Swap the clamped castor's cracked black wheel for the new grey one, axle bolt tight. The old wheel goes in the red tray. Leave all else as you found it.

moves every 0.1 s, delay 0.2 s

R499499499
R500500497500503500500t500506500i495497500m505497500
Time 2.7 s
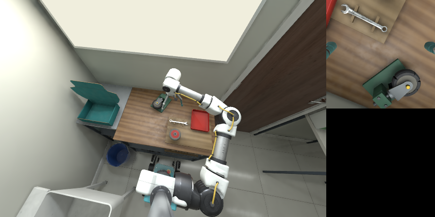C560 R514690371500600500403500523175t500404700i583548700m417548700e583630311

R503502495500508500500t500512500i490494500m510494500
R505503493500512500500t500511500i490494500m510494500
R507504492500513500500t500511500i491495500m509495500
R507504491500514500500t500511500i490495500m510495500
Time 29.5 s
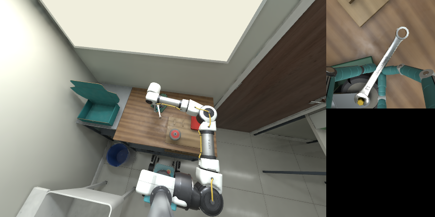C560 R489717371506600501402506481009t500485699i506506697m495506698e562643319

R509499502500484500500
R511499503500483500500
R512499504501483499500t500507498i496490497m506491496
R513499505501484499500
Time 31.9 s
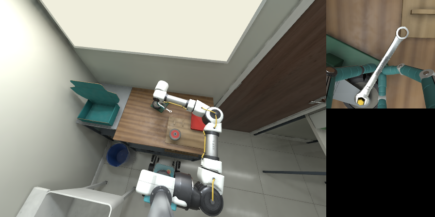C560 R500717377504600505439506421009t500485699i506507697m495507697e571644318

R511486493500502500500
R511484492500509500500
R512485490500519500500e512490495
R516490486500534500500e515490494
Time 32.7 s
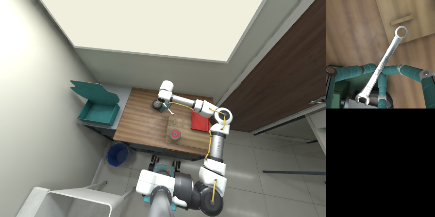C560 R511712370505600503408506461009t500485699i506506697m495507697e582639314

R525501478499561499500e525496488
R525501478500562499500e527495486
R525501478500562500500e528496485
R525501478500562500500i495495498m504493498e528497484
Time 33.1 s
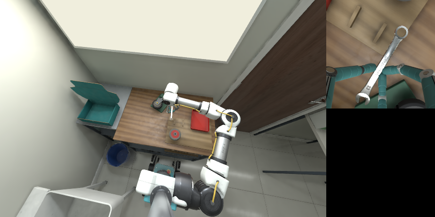C560 R520713363506600498405506530009t500485699i506506697m495507697e590637310

R525501478500562500500e527495483
R525501478499562500500e528494481
R524502478499561500500
R522506480499554500500
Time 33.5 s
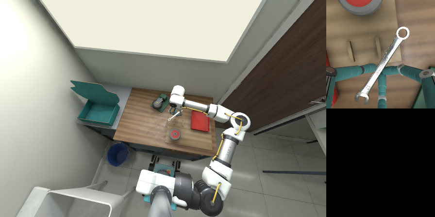C560 R528714356503600495449506586009t500485699i506507697m495507698e599636304

R518510483499546500500
R514518487500536500500
R509526490500526499500
R505533494500516499500
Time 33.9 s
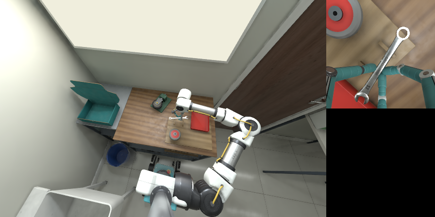C560 R535717350499600494503506600009t500485699i506507697m495507698e607636298

R501537497e503517501
R500533499
R499524499
R499516499
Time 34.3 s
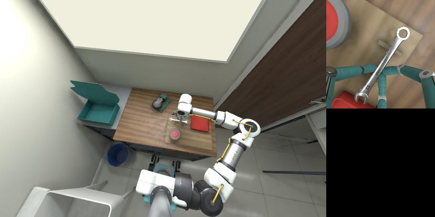C560 R536731348499600493517507598009t500485699i506507697m495507698e609641298

R499511499
R499507499
hold
hold
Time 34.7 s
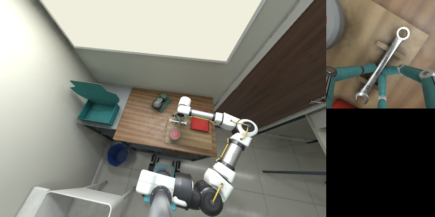C560 R536734348499600494517506598009t500485699i506507697m495507698e609644299

hold
Rt500507498i497496499m504495498
Rt500502499i499499499m501498499
Rt500499500i501500500m499500500
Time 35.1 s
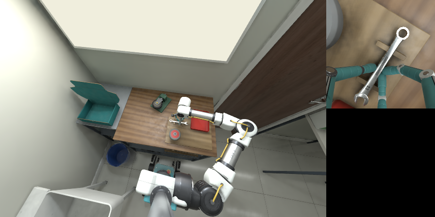C560 R536735348499600494517506598009t500485699i506507697m495507698e609644299

Rt500499500i501501500m499501500
Rt500499500i502501500m498501500
Rt500498500i502501500m498501500
Rt500495500i506503501m493503501
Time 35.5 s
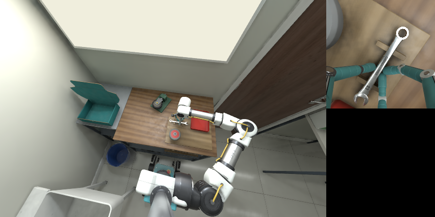C560 R536735348499600494517506598013t500483699i507508697m493508698e609644299

Rt500494500i510503501m490504501
Rt500497500i509502502m490503501
Rt500499500i506501501
Ri503501501m497500501
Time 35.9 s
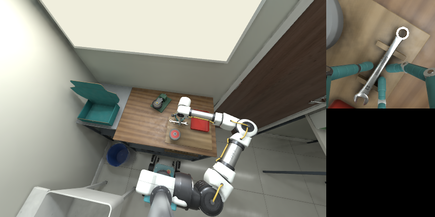C560 R536735349499600494517506598030t500477699i517511698m483512699e609644299

hold
Rm499500500
Ri501500500
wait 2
R499487499
R498475500
R496460502500502500500
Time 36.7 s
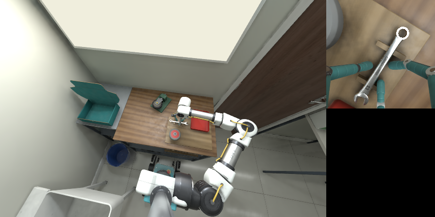C560 R536735348499600494517506598034t500477700i520512699m480512699e609644299

R491454505500506500500t500503500i498499500m502499500e494475500
R477457517500516499500t500505500i496497500m504497500
R461466529500526499500
R446477540501536498500t500504499i495497499m505497499
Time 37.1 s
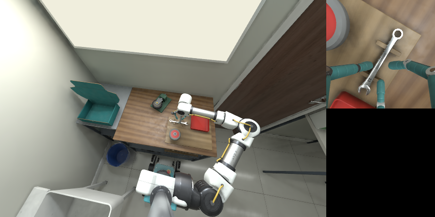C560 R535722350499600494521506598031t500479699i519511699m481511699e606636299

R438485547501542498500t500501500i499500500m501500500
R434489549502545498500e429494534
R433490550502546498500e425494529
R435490549503545498500t500499500e421497525
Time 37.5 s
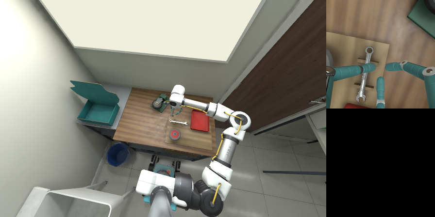C560 R515714366499600495564505577023t500482699i515509699m485509699e586632311

R437490547503544498500e419499519
R445492541503539498500
R453494534503533499500
R467500524503524499500
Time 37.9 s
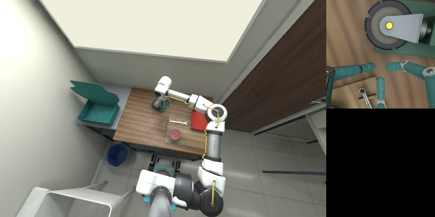C560 R497711380499600497591502540024t500481699i515509699m485509699e559632318

R478506516502515499500
R489512508502508500500
R495515503
R499511500501501500500
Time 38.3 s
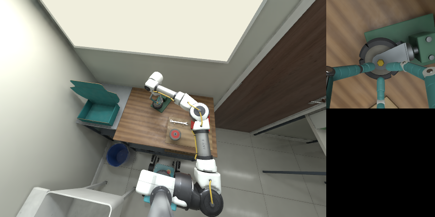C560 R486713389500600499599500514024t500481699i515509699m485509699e546635319

hold
hold
R499500499
hold
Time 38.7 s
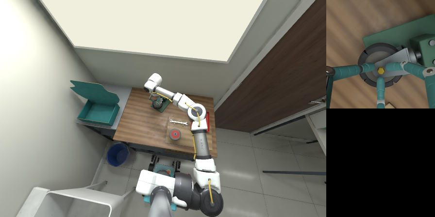C560 R486716389500600500599500513024t500481699i515509699m485509699e546636319

hold
Rt500505500i496498500m503498500
hold
Rt500505500i496498500m504498500
Rt500505500i496497500m504498500
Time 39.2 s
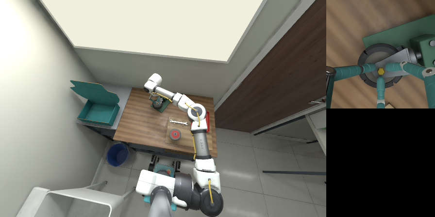C560 R486716389500600500599500513017t500485699i512508699m487508699e546636319

Rt500505500m503498500
Rt500505500i501500500m504498500
Rt500502499i497498499m503498499
Rt500506497i491494496m508495496
Rt500507497i488493496m509494496
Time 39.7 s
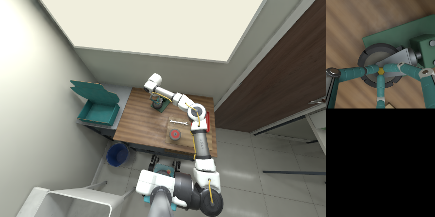C560 R486716389500600500599500513008t500491699i510506699m490506699e546636319

Ri490494496
R499499499500493500500
R499499499500482500500
R499499499500466500500m509496497e499504500
R499499498500451500500
R499499498500440500500
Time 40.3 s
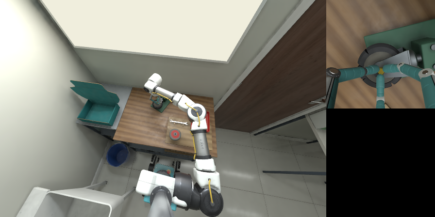C560 R486716389500600500595500530008t500491699i509506699m490505699e546637319

R499499499500435500500e501508500
R499500499500433500500t500505498i492494497m508496497
R499500499500432500500
R499500499500432500500e501508500
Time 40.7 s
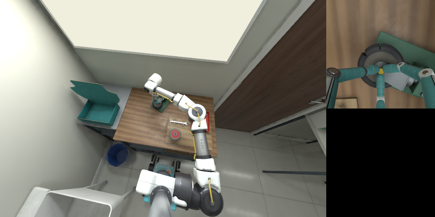C560 R486716389500600500552500586007t500491699i508505699m490505699e547639320

R499501499500431500500i495496498m508498498
R499501499500431500500e498505501
R499501499500432500500
R499502499500432500500t500503499i494496497m506497497
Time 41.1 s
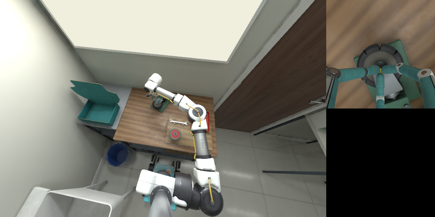C560 R486715390500600500475500597002t500494697i506504698m492504698e547641321

R499502499500432500500t500504499i493495497m508496497
R499502499500432500500t500506498i491495496m509495496e499508501
R499502499500432500500t500507498i490494496m510494496
R498502499500432500500e498504500
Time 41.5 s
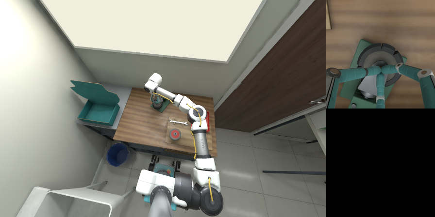C560 R486715390500600500413500550002t500494697i506504698m493504698e548643321

R498502499500431500500
R498502499500431499500
R498502499500432500500e498505500
R498502499500432500500
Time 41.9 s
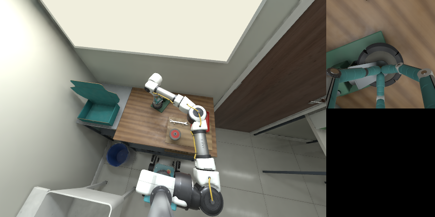C560 R486715390500600500404500473002t500494697i507504698m493504698e547644321

R498502499500432500500
R498502499500432500500e498505500
R498502499500432500500
R498502499500432500500
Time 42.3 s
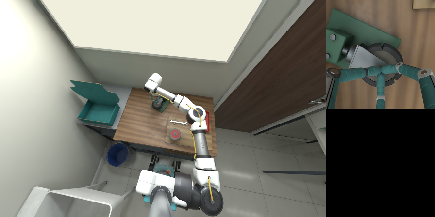C560 R486715390500600500460500408002t500494697i507503698m493504698e547645321

R498502499500431500500e498504500
R498502499500436500500
R498502498500444500500
R498502498500455500500
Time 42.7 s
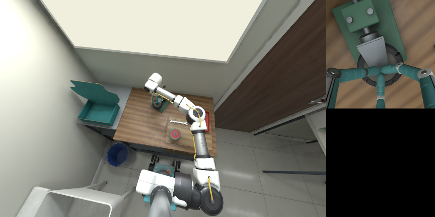C560 R486715390500600500528500404002t500494697i507504698m493504698e547646321

R498502498500467500500
R498502499500478500500t500505498i491495496m508495496
Rt500499500i498499499m502499499
Rt500492502i505503501m494503501
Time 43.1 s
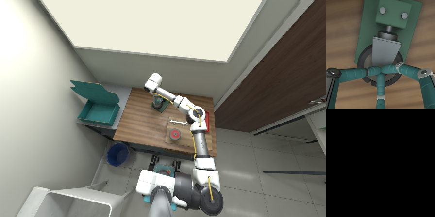C560 R486715390500600500567500426002t500494697i507503698m493504698e547647321

Rt500489502i508505502m492504502
Rt500489502i509505502m491505502
Rt500496501i505503501m496502501
R499499498500507500500i501501500e498497500
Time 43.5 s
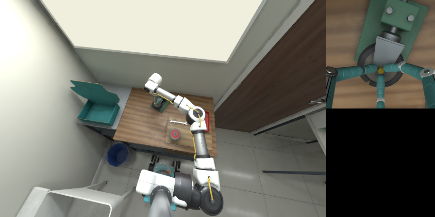C560 R486716390500600500569500428020t500483699i514508699m486508699e547648321

R499499498500519500500t500501500i499500500
R499499499500536500500m501500500
R499499499500552500500
R499499499500564500500e498498500
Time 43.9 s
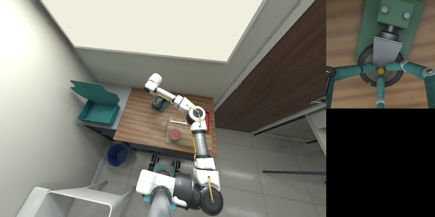C560 R486716389500600500554500416022t500483700i515509700m485509700e548647321

R500499499500569500500
R500499499500571500500
R500499499500572500500e497498501
R499500499500572500500
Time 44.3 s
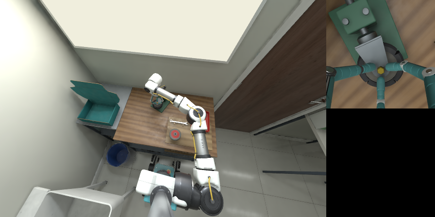C560 R486716390499600500481500402022t500483700i515509699m486509699e548646321

R499499499500573499500e496496499
R499499498500572500500
R499499499500572500500e496496500
R499499499500572500500
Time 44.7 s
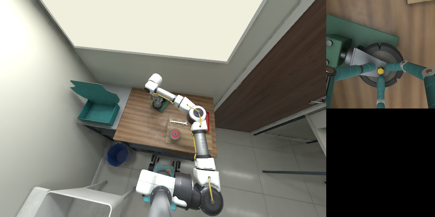C560 R486716389500600500409500458022t500483700i515509699m486509699e548645321

R499499499500572500500e496497500
R499500499500572500500
R500500499500572500500e498496499
R500499499500573500500
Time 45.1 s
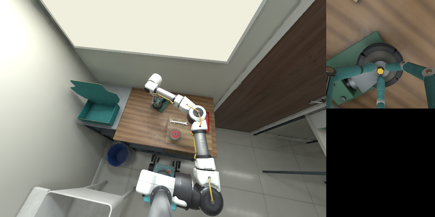C560 R486716390500600500405500530022t500483700i515509699m486509699e548644321

R499499499500573500500
R499499499500572500500e496496499
R499499499500572500500
R499499499500572500500e495493499
